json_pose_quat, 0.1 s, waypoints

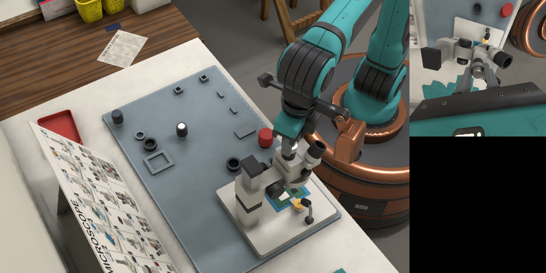R 676 264 254, 1 0 -100, -90 -44 -1, 29. Camera 1164 743 1183, -30 -51 -80, -85 53 -2
{"arm": {"position": [0.676, 0.264, 0.254], "rotation": [0.004, -0.849, 0.528, -0.004], "gripper": 0.029}}

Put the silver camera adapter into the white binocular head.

{"arm": {"position": [0.675, 0.265, 0.253], "rotation": [0.002, -0.674, 0.739, -0.001], "gripper": 0.000}}
